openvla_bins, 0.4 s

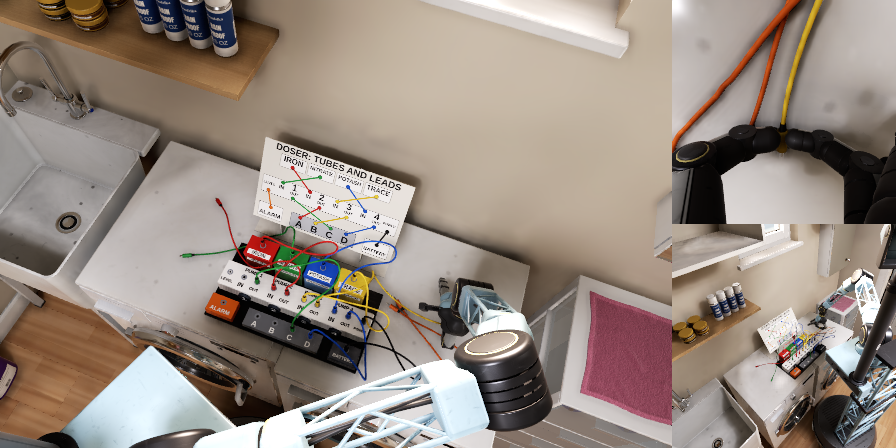R 314 285 1452, -2 41 91, 21 -89 40, 4, tips 0 -16 158, 30 122 160, 0 11 160, -30 122 159. Base. Camera 1401, 5 -48 -88

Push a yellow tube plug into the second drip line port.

128 124 121 128 128 128 0 128 130 128 128 124 132 128 126 127 128 124 131 128 128 128
